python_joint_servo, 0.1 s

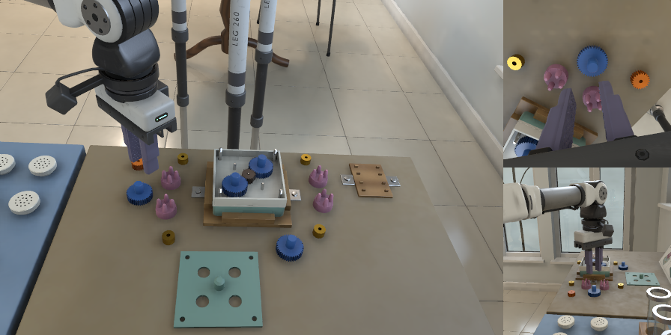R joints 29 100 -84 109 -78 92 -76, 656 210 83, 0 1 -100, -39 -92 0, 25. Torso joints 515. Base. Camera 1017 473 489, -70 -19 -69, -34 94 8
arm.servo_j([0.504, 1.747, -1.459, 1.902, -1.362, 1.612, -1.332])
arm.gripper.move(0.025)
torso.move(0.515)
base.move(0.000, 0.000, 0.000)

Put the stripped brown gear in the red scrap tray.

arm.servo_j([0.399, 1.766, -1.459, 1.884, -1.345, 1.610, -1.244])
arm.gripper.move(0.028)
